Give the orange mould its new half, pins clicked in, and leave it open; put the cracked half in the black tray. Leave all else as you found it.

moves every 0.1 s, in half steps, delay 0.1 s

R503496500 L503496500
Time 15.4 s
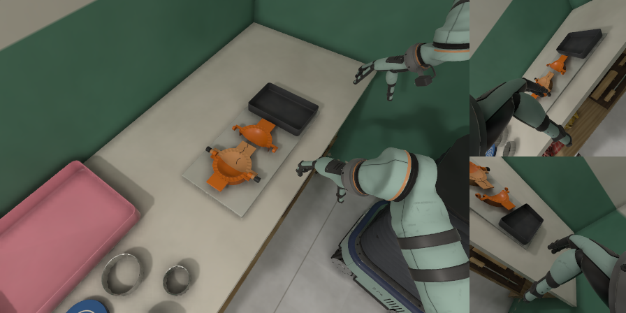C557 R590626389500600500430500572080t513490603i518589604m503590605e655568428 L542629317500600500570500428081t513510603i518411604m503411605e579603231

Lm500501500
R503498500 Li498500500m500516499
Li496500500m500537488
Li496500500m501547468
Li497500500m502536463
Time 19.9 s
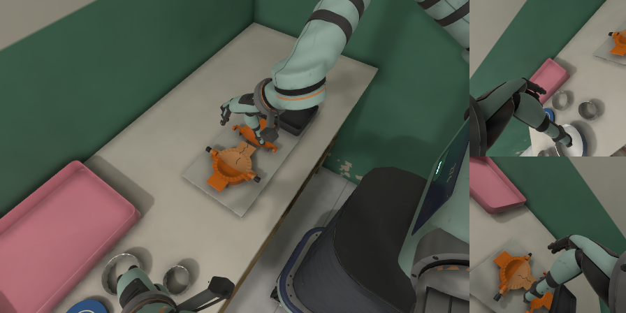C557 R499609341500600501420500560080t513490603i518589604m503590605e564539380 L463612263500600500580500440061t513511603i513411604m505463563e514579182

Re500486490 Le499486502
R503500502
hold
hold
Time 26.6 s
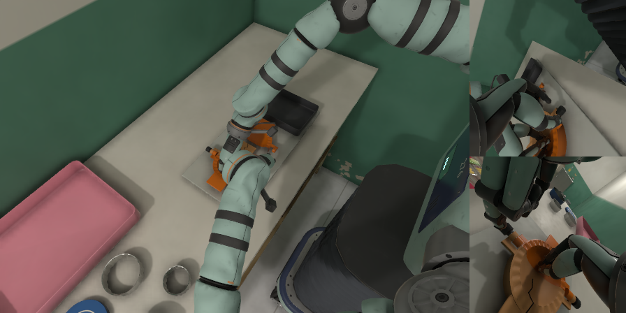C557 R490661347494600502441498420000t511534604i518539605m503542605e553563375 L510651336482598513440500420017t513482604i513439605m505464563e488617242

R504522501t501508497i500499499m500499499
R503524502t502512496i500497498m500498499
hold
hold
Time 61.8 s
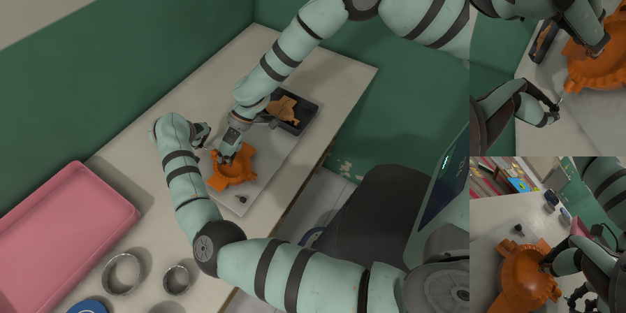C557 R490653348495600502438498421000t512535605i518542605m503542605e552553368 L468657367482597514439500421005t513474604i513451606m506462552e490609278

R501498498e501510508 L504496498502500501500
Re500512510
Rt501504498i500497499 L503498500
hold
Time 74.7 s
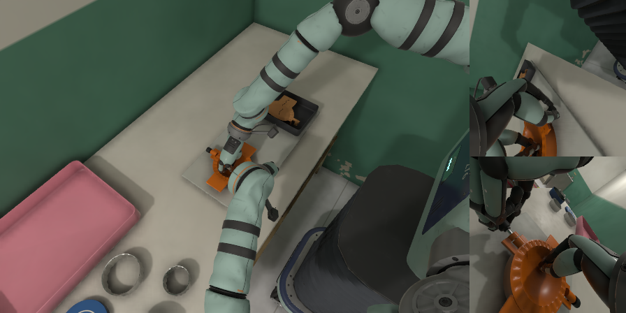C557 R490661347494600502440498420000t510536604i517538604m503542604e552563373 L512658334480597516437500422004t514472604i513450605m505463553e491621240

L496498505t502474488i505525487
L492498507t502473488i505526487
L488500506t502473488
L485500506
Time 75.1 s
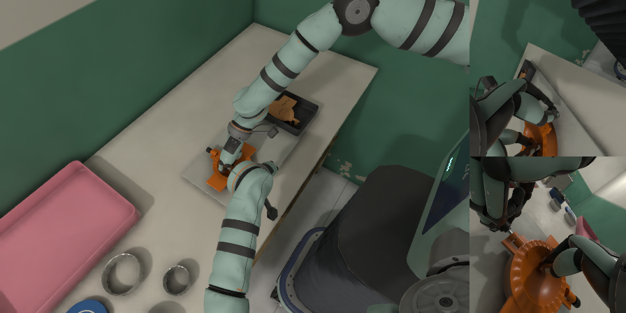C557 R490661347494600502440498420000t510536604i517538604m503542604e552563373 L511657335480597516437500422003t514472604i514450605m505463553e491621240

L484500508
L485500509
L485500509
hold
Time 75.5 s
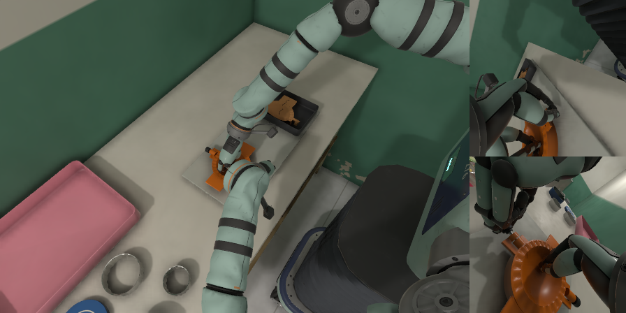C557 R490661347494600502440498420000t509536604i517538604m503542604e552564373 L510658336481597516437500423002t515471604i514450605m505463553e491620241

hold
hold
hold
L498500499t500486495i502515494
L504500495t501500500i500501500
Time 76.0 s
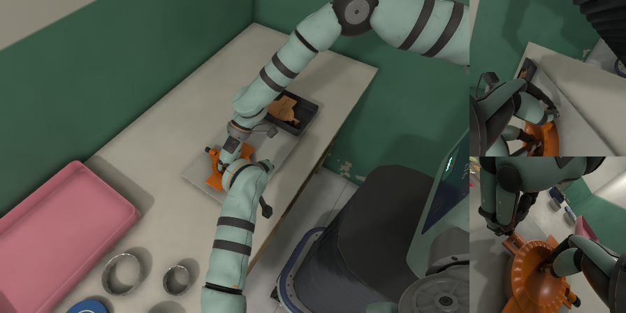C557 R490661347494600502440498420000t509536604i517537604m503542604e552563373 L509658336481597516437500423002t514471604i514449605m505463553e491620241

Lt501501500i500499500
Lt501502500i500499500
Lt501502500i500499500
R508524499 L500494500t500503500i500498500
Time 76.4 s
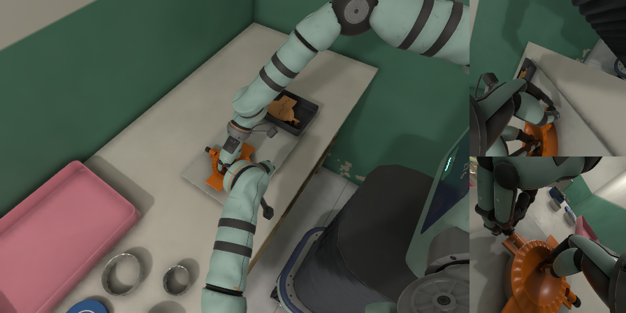C557 R490661347494600502440498420000t509536604i517537604m503542604e552563373 L510658335480597516437500422006t514473604i514447606m505463553e491620241

R508510499 L500476500t500508500i500492499m500501503
R507490501 L498456499t499503500i499497499m500501505
R507462501 L491438483t499506500i499493499m500501506
R510436500t504509497i500497499 L482426462t499510500i499491500m500500505
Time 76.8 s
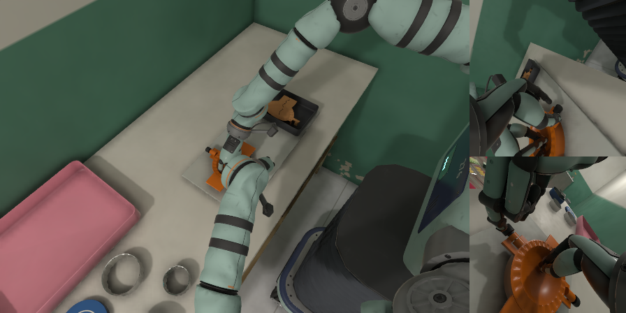C557 R490660347495600502440499420000t509536604i517538604m503542605e552562374 L509653335480597516437500422013t514478604i514442605m505464556e489618241

R528426510t504500499i501505501m500505500 L474426443t499513500i499488500m500500504e483446448
R548426523t503484501i501520503m499517501 L466434434e490446436
R559426535t503475501i501526502m500525501 L470450445t500506500
R564430538t502475500i501526500m501519500 L479466463i500499500m500500501
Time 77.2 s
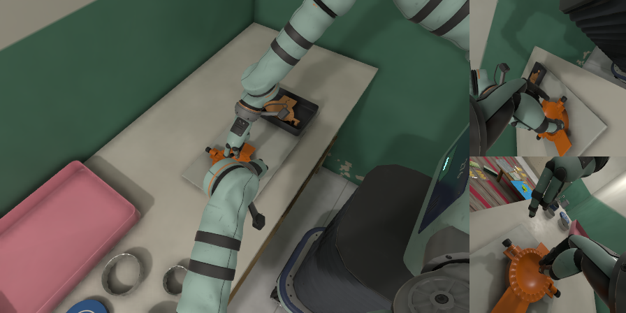C557 R497644350494600503440498420007t512529604i518547607m502552606e558547377 L502636322480597516437500422031t513490604i512430605m505464561e485606230

R555446534i500518498m501514499 L489482481
R540462524i500510498 L497494495
R521480512t500497500m500504500
R508492503 L501498498
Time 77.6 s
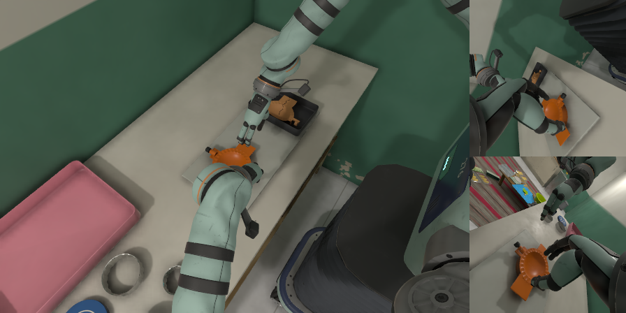C557 R507633357494600502440498420047t513509604i518570606m503570605e568535383 L500633319480597516437500422032t513492604i512430605m505464562e485600224

L501498498
hold
hold
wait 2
L504498501
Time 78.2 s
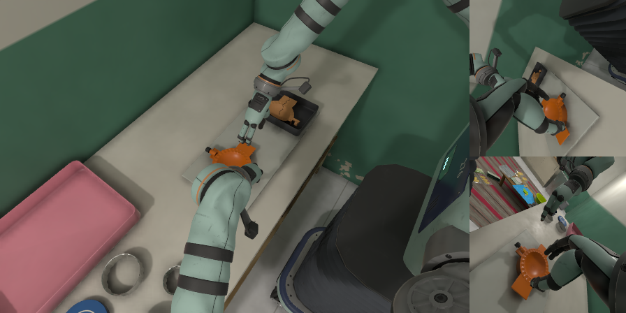C557 R507633357495600502440499420049t513508604i518571606m503570605e568534383 L499633319480597516437500422032t513492604i512430605m505464562e485600224

R504500501 L507496498
L507496498
hold
hold
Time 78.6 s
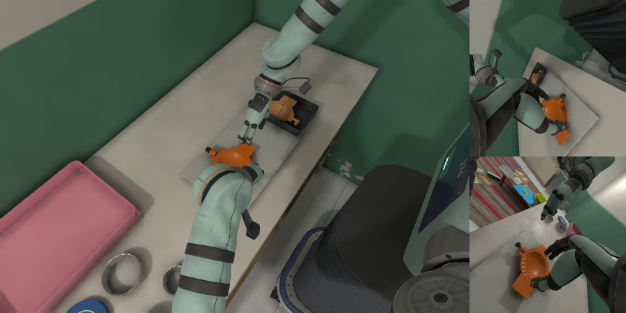C557 R507633357495600502440499420049t513508604i518571606m503570605e568534383 L500633318480597516437500422032t513492604i512430605m505464562e485600224

hold
hold
hold
hold
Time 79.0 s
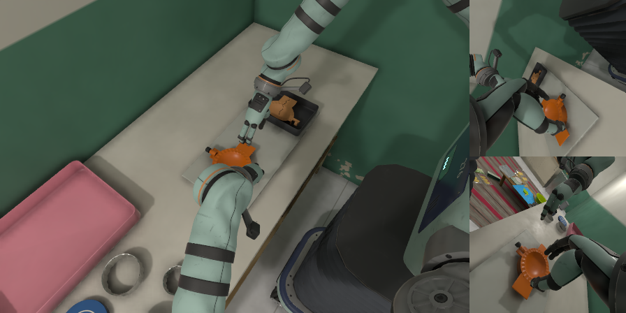C557 R507633357495600502440499420049t513508604i518571606m503570605e568534383 L500633318480597516437500422032t513492604i512430605m505464562e485600224

hold
hold
hold
hold
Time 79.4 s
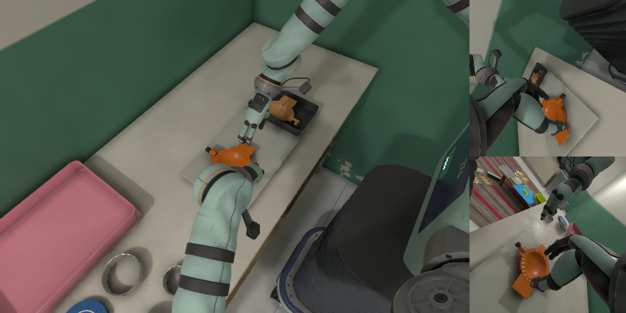C557 R507633357495600502440499420049t513508604i518571606m503570605e568534383 L500633318480597516437500422032t513492604i512430605m505464562e485600224

done
